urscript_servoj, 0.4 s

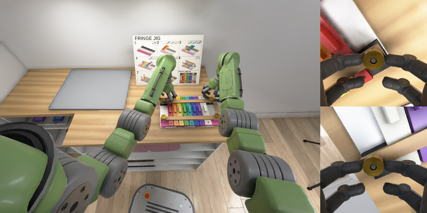R joints -4 53 8 41 135 127 58, 688 -156 37, 0 0 -100, 17 99 0, 27, tips 19 -22 131, 18 22 131, -18 21 130, -18 -21 130. L joints -9 22 49 36 52 -137 -50, 612 115 37, -1 0 -100, 35 94 0, 28, tips 19 22 131, 18 -22 130, -18 -21 130, -18 21 130. Torso joints 625. Base. Camera 107 17 662, 57 14 -81, 24 -97 0
servoj([-0.0676, 0.9279, 0.1464, 0.7078, 2.3503, 2.2251, 1.0153]) # right
rq_move(200) # right
set_thumb([0.019, -0.022, 0.131]) # right
set_index([0.018, 0.022, 0.131]) # right
set_middle([-0.018, 0.021, 0.130]) # right
set_ring([-0.018, -0.021, 0.130]) # right
servoj([-0.1549, 0.3843, 0.8542, 0.6338, 0.9037, -2.3917, -0.8674]) # left
rq_move(199) # left
set_thumb([0.019, 0.022, 0.131]) # left
set_index([0.018, -0.022, 0.130]) # left
set_middle([-0.018, -0.021, 0.130]) # left
set_ring([-0.018, 0.021, 0.130]) # left
set_torso([0.625])
set_base([0.000, 0.000, 0.0000])

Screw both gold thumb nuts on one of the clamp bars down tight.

servoj([-0.0953, 0.8787, 0.2336, 0.6618, 2.3534, 2.2160, 0.0972]) # right
set_thumb([0.018, -0.021, 0.131]) # right
set_index([0.018, 0.021, 0.131]) # right
set_ring([-0.018, -0.022, 0.130]) # right
servoj([-0.1239, 0.3359, 0.9699, 0.5285, 0.8582, -2.3203, -0.0225]) # left
set_thumb([0.019, 0.022, 0.130]) # left
set_torso([0.627])
set_base([0.000, 0.000, -0.0003])
